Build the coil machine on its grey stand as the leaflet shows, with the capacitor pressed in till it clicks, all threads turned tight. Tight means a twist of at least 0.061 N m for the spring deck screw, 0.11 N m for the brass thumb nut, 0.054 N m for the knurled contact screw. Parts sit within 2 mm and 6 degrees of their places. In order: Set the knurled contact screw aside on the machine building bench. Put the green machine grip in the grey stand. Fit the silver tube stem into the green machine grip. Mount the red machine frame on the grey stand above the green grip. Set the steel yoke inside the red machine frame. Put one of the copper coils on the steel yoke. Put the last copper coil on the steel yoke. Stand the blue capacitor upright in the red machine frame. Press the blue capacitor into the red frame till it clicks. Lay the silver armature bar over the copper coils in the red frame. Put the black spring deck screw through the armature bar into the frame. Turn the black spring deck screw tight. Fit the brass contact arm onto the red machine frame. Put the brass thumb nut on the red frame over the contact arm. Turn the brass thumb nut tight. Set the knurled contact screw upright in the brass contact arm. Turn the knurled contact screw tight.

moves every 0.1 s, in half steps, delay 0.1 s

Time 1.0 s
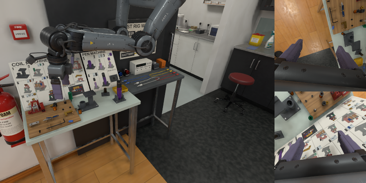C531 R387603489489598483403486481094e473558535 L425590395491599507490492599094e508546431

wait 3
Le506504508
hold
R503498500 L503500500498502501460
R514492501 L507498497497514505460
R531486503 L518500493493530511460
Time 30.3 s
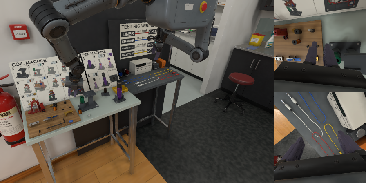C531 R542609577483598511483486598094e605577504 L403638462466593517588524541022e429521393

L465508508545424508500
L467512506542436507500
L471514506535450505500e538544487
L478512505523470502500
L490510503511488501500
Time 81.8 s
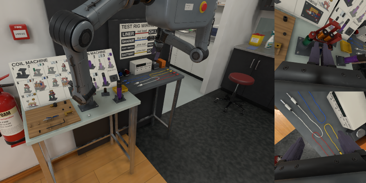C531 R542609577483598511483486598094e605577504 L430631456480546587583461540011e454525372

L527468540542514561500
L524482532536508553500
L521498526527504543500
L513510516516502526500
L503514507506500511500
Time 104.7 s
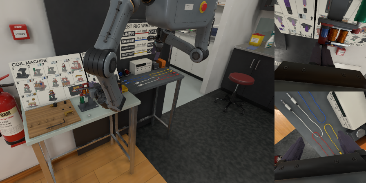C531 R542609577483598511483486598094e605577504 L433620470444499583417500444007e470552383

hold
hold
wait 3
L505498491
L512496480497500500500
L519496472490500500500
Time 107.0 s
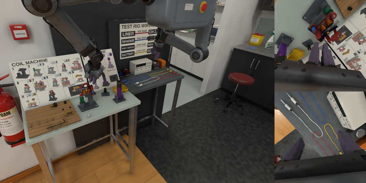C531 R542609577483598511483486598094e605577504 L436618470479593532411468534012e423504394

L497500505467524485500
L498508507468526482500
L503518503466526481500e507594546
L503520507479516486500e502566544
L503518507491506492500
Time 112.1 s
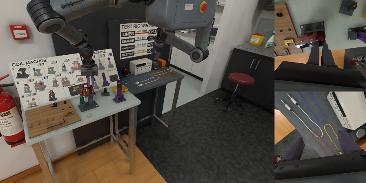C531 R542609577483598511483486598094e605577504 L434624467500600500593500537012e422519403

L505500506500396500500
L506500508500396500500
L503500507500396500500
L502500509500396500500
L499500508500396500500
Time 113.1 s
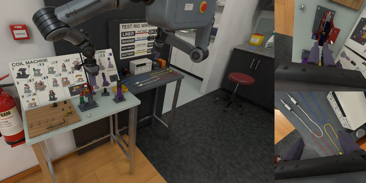C531 R542609577483598511483486598094e605577504 L435624471500600500429500571012e425526404

L500500500
L500500500500508500500
L503500497500544500500
L505500493500584500500
L504500492499600498500
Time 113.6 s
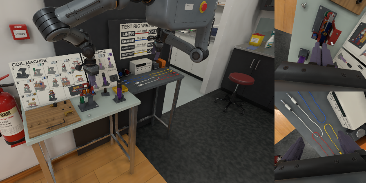C531 R542609577483598511483486598094e605577504 L435624471500600500434499575007e424526404

L502500490500602500500
L501500492500604500500
L498500491498604501500
L497500493500604500500
L495500494500604500500
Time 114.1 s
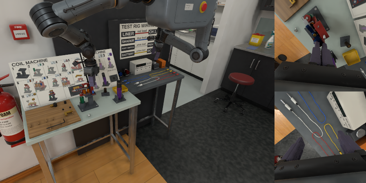C531 R542609577483598511483486598094e605577504 L436624469500600500526500596007e423522403

L493500495500604500500
L493500495500604500500
L492500496500604500500
L492500496500596500510
L494500499500558500505
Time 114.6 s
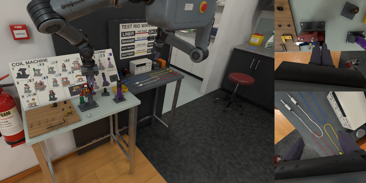C531 R542609577483598511483486598094e605577504 L434624467500600500596500529007e422519403

hold
L500500500500502500500
hold
hold
L500500500500492500500
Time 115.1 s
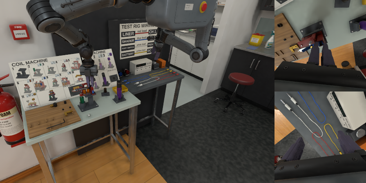C531 R542609577483598511483486598094e605577504 L434624467500600500600500503012e422518403

L503500500500456500500
L507500502500416500500
L508500504500400500500
L508500504500396500500
L508500507500396500500
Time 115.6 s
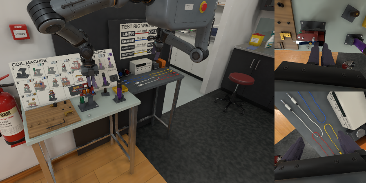C531 R542609577483598511483486598094e605577504 L435624467500600500584500554012e422520403

L506500508500396500500
L503500507500396500500
L499500508498398501500
L499500508498398501500
L500500510500396500500
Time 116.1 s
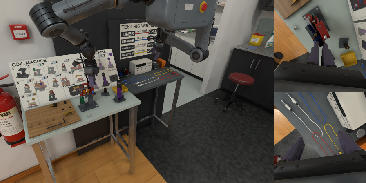C531 R542609577483598511483486598094e605577504 L436624469500600500500500600012e423523403

L496502508500396500500
L495500507500404500488
L497500503500440500500
L498500501
hold
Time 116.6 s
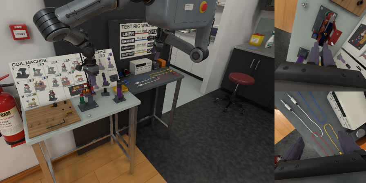C531 R542609577483598511483486598094e605577504 L435624471500600500424500565010e425526404

L500500500500508500500
L503500497500544500500
L503500495500584500500
L504500492500600500500
L504502492500602500500
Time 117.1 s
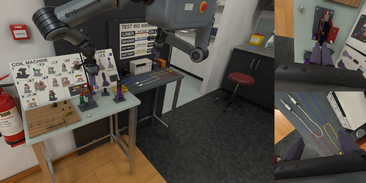C531 R542609577483598511483486598094e605577504 L436624471500600500449500586006e424525404

L501502492500604500500
L500502490500604500500
L498502491500604500500
L497502493500604500500
L495502494498604501500
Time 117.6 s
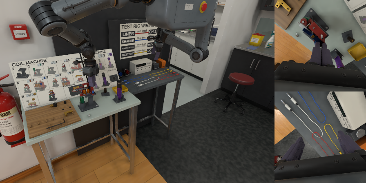C531 R542609577483598511483486598094e605577504 L436624468500600501545500589006e423521403

L493502495498604501500
L492502496499602498500
L492502496499596498500
L496502498500560500500
hold
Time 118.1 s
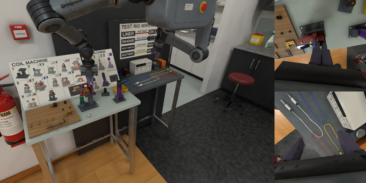C531 R542609577483598511483486598094e605577504 L434624467500600500599500512006e422519403

hold
L500502500500500500500
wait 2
L499502498500500500510
L499502498500500500506
hold
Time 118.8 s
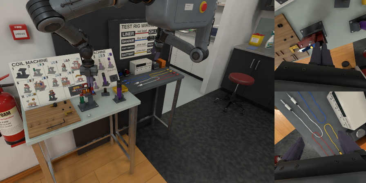C531 R542609577483598511483486598094e605577504 L434624467500600500600500503006e422518403

hold
L501502502500490500500
L504500502500454500500
L507500502500416500500
L508500504500400500500
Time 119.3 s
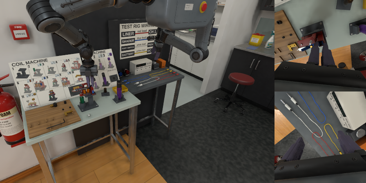C531 R542609577483598511483486598094e605577504 L434624467500600500598500518012e422518403

L508498504500396500500
L507498505500396500500
L506500508500396500500
L505502509500396500500
L500500510500398500500
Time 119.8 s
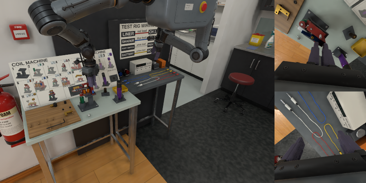C531 R542609577483598511483486598094e605577504 L436624468500600501538499592012e423521403

L499500508500398500500
L499500508499396498500
L496500508499396498500
L495500507500404500488
L497500503500440500500
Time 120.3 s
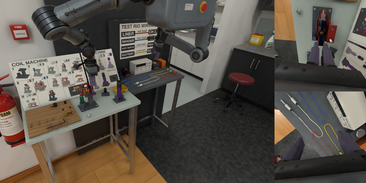C531 R542609577483598511483486598094e605577504 L436624471500600500443500582012e424525404

hold
hold
hold
hold
L500500500500508500500
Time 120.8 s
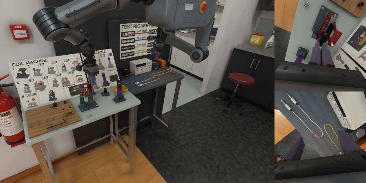C531 R542609577483598511483486598094e605577504 L435624471500600500424500564007e424526404

L503500497500544500500
L503500495500584500500
L504500492500600500500
L502500490500602500500
L501500492498604501500
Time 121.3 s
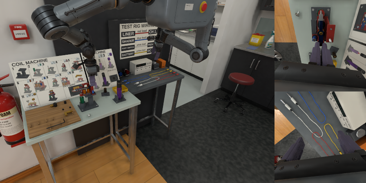C531 R542609577483598511483486598094e605577504 L436624470500600500467500595007e424524403

L498500491498604501500
L497500493500604500500
L497500493500604500500
L494500492500604500500
L493500495500604500500
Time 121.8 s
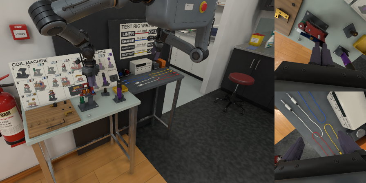C531 R542609577483598511483486598094e605577504 L436624468500600500562500578007e422521403

L492500496500604500500
L493500498500594500510
L494500499500558500505
L497500500500520500500
hold
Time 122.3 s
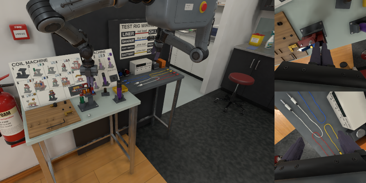C531 R542609577483598511483486598094e605577504 L434624467500600500600500505012e422518403

hold
hold
L502500499500492500500
L506500501500456500500
L507500502500416500500
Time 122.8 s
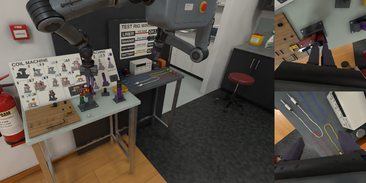C531 R542609577483598511483486598094e605577504 L434624467500600500600500506012e422518403

L508500504500400500500
L507500505500398500500
L507500505500396500500
L506500508500396500500
L505500509500396500500
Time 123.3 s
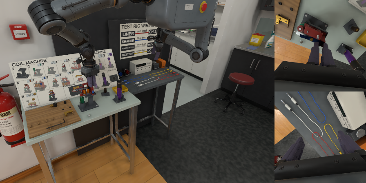C531 R542609577483598511483486598094e605577504 L436624468500600500556500583012e422521403

L502502509500396500500
L499500508500396500500
L498500510500396500500
L495500507500396500500
L497500505500404500488
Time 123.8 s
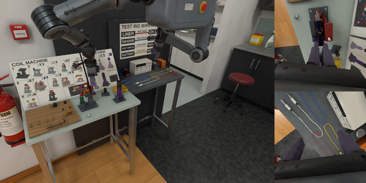C531 R542609577483598511483486598094e605577504 L436624471500600500460499592012e424525404

L498500504500442500500
L498500501500480500500
hold
hold
hold
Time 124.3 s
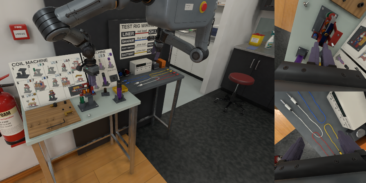C531 R542609577483598511483486598094e605577504 L435624471500600500423500564008e424526404

L500500500500508500500
L502500499500546500500
L503500495500584500500
L504500492500600500500
L504500492500602500500
